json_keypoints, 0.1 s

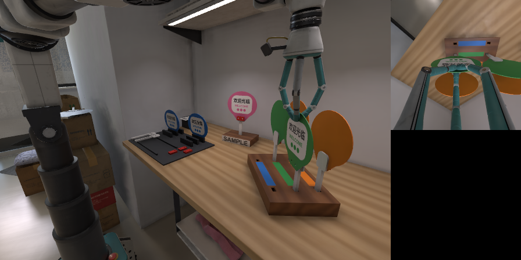R 496 -612 1087, 6 -3 -100, 97 24 5, 0, tips 0 -3 199, 4 4 199, -6 5 199. Base. Camera 5 -786 1209, 61 73 -31, 76 -65 -4
{"arm": {"points": [489.5, -608.5, 1207.2, 486.6, -614.4, 1087.0, 506.0, -609.5, 1087.9], "thumb": [0.0, -2.8, 199.1], "index": [4.3, 3.8, 199.1], "middle": [-6.4, 4.7, 199.2]}, "base": [0.0, 0.0, 0.000]}

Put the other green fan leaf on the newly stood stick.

{"arm": {"points": [491.4, -610.6, 1208.2, 482.7, -617.9, 1087.7, 513.7, -610.2, 1089.2], "thumb": [0.0, 11.5, 193.2], "index": [-11.7, -6.3, 191.2], "middle": [11.0, -6.6, 190.9]}}
